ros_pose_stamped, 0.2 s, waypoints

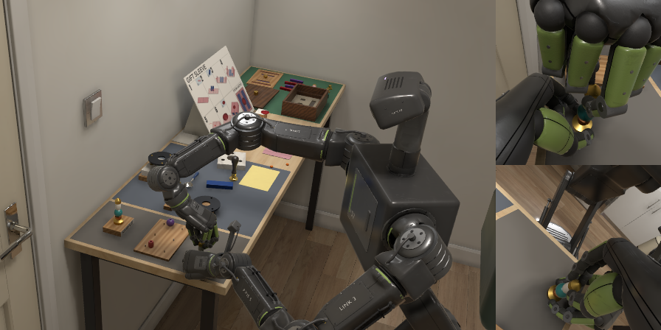R 467 -170 79, 0 -1 -100, -96 29 0, 10, tips 14 34 124, 24 59 125, 6 59 125, -10 40 61, -20 39 56. L 467 -166 13, -16 -69 -70, -97 25 -3, 13, tips 17 -27 124, 16 -66 125, 6 -45 63, -10 -43 56, -22 -42 51. Base. Camera 622 1174 1094, -17 -85 -49, -99 15 8
right_pose: {position: {x: 0.4666, y: -0.1703, z: 0.0794}, orientation: {x: 0.597, y: -0.802, z: 0.002, w: 0.004}}
right_gripper: {position: 0.0104}
right_thumb: {thumb_x: 0.0144, thumb_y: 0.0339, thumb_z: 0.1238}
right_index: {index_x: 0.0236, index_y: 0.0593, index_z: 0.1253}
right_middle: {middle_x: 0.0060, middle_y: 0.0592, middle_z: 0.1247}
right_ring: {ring_x: -0.0095, ring_y: 0.0402, ring_z: 0.0614}
right_little: {little_x: -0.0205, little_y: 0.0389, little_z: 0.0556}
left_pose: {position: {x: 0.4670, y: -0.1659, z: 0.0132}, orientation: {x: 0.561, y: -0.732, z: 0.247, w: 0.297}}
left_gripper: {position: 0.0133}
left_thumb: {thumb_x: 0.0171, thumb_y: -0.0271, thumb_z: 0.1244}
left_index: {index_x: 0.0157, index_y: -0.0657, index_z: 0.1246}
left_middle: {middle_x: 0.0062, middle_y: -0.0451, middle_z: 0.0628}
left_ring: {ring_x: -0.0099, ring_y: -0.0429, ring_z: 0.0557}
left_little: {little_x: -0.0217, little_y: -0.0417, little_z: 0.0512}
base: {forward: 0.0000, left: 0.0000, turn_left: 0.000}

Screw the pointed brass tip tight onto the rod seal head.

right_pose: {position: {x: 0.4669, y: -0.1716, z: 0.0792}, orientation: {x: 0.409, y: -0.912, z: 0.001, w: 0.004}}
right_gripper: {position: 0.0000}
right_thumb: {thumb_x: 0.0164, thumb_y: 0.0419, thumb_z: 0.1218}
right_index: {index_x: 0.0226, index_y: 0.0547, index_z: 0.1243}
right_middle: {middle_x: 0.0060, middle_y: 0.0552, middle_z: 0.1237}
right_ring: {ring_x: -0.0095, ring_y: 0.0402, ring_z: 0.0584}
right_little: {little_x: -0.0205, little_y: 0.0389, little_z: 0.0536}
left_pose: {position: {x: 0.4670, y: -0.1659, z: 0.0114}, orientation: {x: 0.562, y: -0.732, z: 0.245, w: 0.296}}
left_gripper: {position: 0.0000}
left_thumb: {thumb_x: 0.0153, thumb_y: -0.0378, thumb_z: 0.1217}
left_index: {index_x: 0.0165, index_y: -0.0553, index_z: 0.1222}
left_middle: {middle_x: 0.0062, middle_y: -0.0444, middle_z: 0.0625}
left_ring: {ring_x: -0.0100, ring_y: -0.0431, ring_z: 0.0553}
left_little: {little_x: -0.0212, little_y: -0.0412, little_z: 0.0516}
